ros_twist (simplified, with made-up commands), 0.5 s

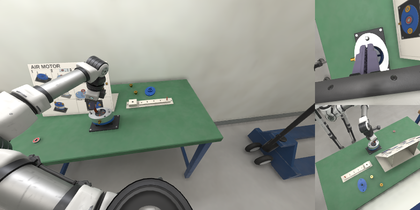R 716 246 147, 1 42 -91, 100 -2 0, 3. Camera 252 -13 548, 72 -12 -69, -16 -99 0

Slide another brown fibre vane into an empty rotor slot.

twist: {linear: {x: 0.000, y: -0.001, z: -0.010}, angular: {x: 0.00, y: 0.00, z: 0.00}}
gripper: {position: 0.000}
